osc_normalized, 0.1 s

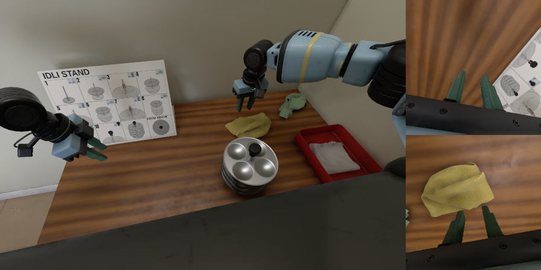R 583 -269 119, 0 0 -100, -9 100 0, 33. L 457 241 144, 5 -25 -97, 99 16 1, 30. Base. Camera 155 -14 564, 58 -12 -80, -20 -98 0

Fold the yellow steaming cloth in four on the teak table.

[0.012, 0.058, -0.079, -0.001, 0.011, 0.088, 0.40, 0.000, 0.000, 0.000, 0.000, 0.000, 0.000, 0.46, 0.000, 0.000, 0.000]
